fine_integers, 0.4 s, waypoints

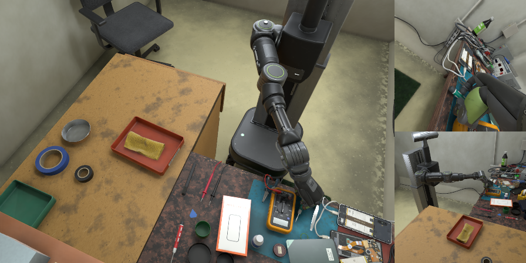R 578 217 8, 15 -6 -99, 20 98 -3, 3, tips 18 36 97, 22 61 96, 7 50 63, -12 47 57, -26 45 52. Camera 1042 48 924, -49 -26 -83, -46 89 0
57842,21702,828,3002,29677,-636,301,1832,3635,9670,2158,6144,9639,669,4968,6309,-1169,4704,5705,-2557,4459,5248

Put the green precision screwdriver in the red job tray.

57870,21720,1689,3001,29671,-641,0,1851,3845,9576,2162,5966,9541,669,4972,6460,-1169,4707,5875,-2544,4411,5289
